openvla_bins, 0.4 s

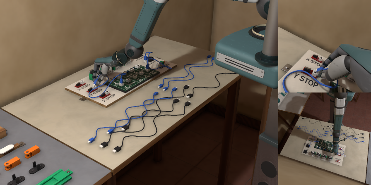R -184 -54 1769, -36 85 38, -71 -52 48, 1, tips 15 35 125, 16 57 127, 6 44 65. Base. Camera 867, -1 -87 -49

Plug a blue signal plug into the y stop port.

128 129 127 128 128 128 0 128 132 126 129 125 127 128 128 127 128 128 128
